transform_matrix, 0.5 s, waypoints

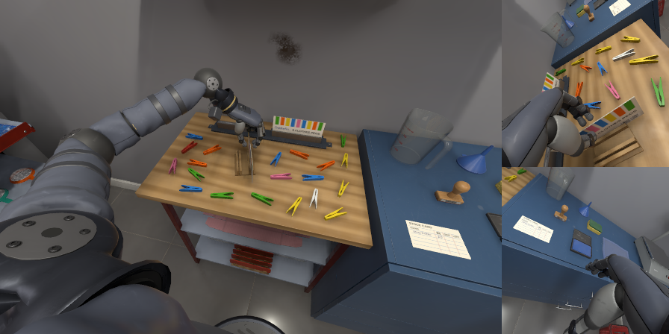R 350 -450 209, 0 0 -100, 100 0 0, 96, tips 15 -12 123, 21 106 124, 4 106 125, -13 107 122, -28 104 102. L 558 304 104, 0 0 -100, -57 82 0, 16, tips 15 -31 124, 24 -63 125, 6 -61 125, -10 -41 66, -21 -39 60. Base. Head 31 47. Camera 119 40 547, 58 34 -74, 51 -86 0
right matrix: 0.003 1.000 0.000 0.350 1.000 -0.003 0.004 -0.450 0.004 0.000 -1.000 0.209; gripper: 0.096; thumb: 0.015 -0.012 0.123; index: 0.021 0.106 0.124; middle: 0.004 0.106 0.125; ring: -0.013 0.107 0.122; little: -0.028 0.104 0.102
left matrix: -0.822 -0.570 0.001 0.558 -0.570 0.822 -0.003 0.304 0.001 -0.003 -1.000 0.104; gripper: 0.016; thumb: 0.015 -0.031 0.124; index: 0.024 -0.063 0.125; middle: 0.006 -0.061 0.125; ring: -0.010 -0.041 0.066; little: -0.021 -0.039 0.060
base: 0.000 0.000 0.000
head: 0.533 0.828

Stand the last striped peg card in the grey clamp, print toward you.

left matrix: -0.823 -0.568 0.001 0.559 -0.568 0.823 -0.002 0.304 0.001 -0.002 -1.000 0.090; gripper: 0.002; thumb: 0.015 -0.037 0.124; index: 0.024 -0.054 0.125; middle: 0.006 -0.051 0.125
